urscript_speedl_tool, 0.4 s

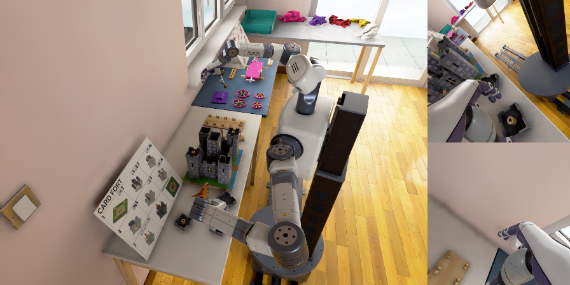R -22 788 1453, 0 100 0, -97 0 23, 96, tips 15 -13 123, 24 104 125, 6 106 125, -10 40 66, -21 39 60. L 2 992 658, 0 100 0, -45 0 -89, 73, tips 15 -3 125, 24 -91 126, 7 -91 125, -10 -40 66, -21 -39 60. Base. Camera 1060, -1 65 76, 100 2 0

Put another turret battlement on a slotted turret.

speedl(in_tool([0.000, 0.000, 0.000, 0.00, 0.00, 0.00]), a=5) # right
rq_move(0) # right
set_thumb([0.000, 0.000, 0.000]) # right
set_index([0.000, 0.000, 0.000]) # right
set_middle([0.000, 0.000, 0.000]) # right
set_ring([0.000, 0.000, 0.000]) # right
set_little([0.000, 0.000, 0.000]) # right
speedl(in_tool([-0.001, 0.003, 0.059, 0.00, 0.00, 0.00]), a=5) # left
rq_move(59) # left
set_thumb([0.000, 0.000, 0.000]) # left
set_index([0.000, 0.000, 0.000]) # left
set_middle([0.000, 0.000, 0.000]) # left
set_ring([0.000, 0.000, 0.000]) # left
set_little([0.000, 0.000, 0.000]) # left
set_base([0.000, 0.000, 0.000])
